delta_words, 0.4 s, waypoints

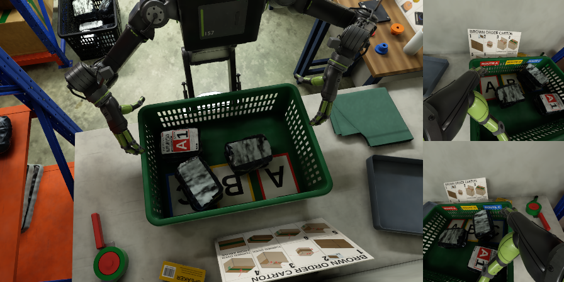R -208 757 392, 70 70 15, 5 16 -99, 96, tips 16 -37 106, 21 130 107, 4 131 108, -13 131 104, -31 124 85. L 283 754 477, -68 73 0, -24 -22 95, 96, tips 15 33 108, 21 -127 109, 4 -129 110, -13 -129 106, -30 -124 85. Base. Camera 1087, -1 91 41, 100 1 0

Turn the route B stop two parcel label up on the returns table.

R left 1 near 1 tipaway 0i500500500m500500500r500499500l500501499 L left 77 down 28 near 28 tipaway 3 cw 1 tipright 14t500501499i500500500m500500500r500500500l500500499 B500500500
